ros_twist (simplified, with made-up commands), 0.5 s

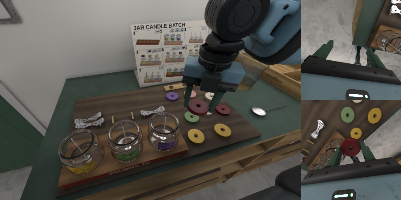R 410 -217 163, 0 0 -100, -56 -83 0, 55. L 404 302 192, 0 1 -100, -1 -100 -1, 98. Base. Head -16 42. Camera 211 -23 404, 71 -20 -68, -28 -96 0

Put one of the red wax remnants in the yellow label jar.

right_twist: {linear: {x: 0.024, y: 0.228, z: 0.038}, angular: {x: -0.01, y: 0.00, z: 0.11}}
right_gripper: {position: 0.042}
left_twist: {linear: {x: 0.000, y: 0.000, z: 0.000}, angular: {x: 0.00, y: 0.00, z: 0.00}}
left_gripper: {position: 0.098}
cmd_vel: {linear: {x: 0.000, y: 0.000}, angular: {z: 0.000}}
head: {pan: 0.00, tilt: 0.00}
